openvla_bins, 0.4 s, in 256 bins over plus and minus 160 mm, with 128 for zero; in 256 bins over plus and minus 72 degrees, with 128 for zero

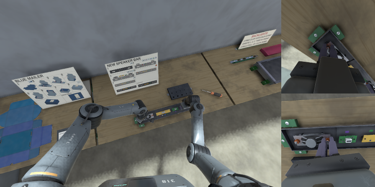R 383 123 930, -1 37 93, -92 37 -16, 13. L 7 218 892, -1 38 93, 61 -73 30, 13. Base. Head -4 68. Camera 945, 0 -38 -93

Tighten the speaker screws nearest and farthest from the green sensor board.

128 127 128 128 98 52 34 128 128 128 128 99 56 34 128 128 128 128 128
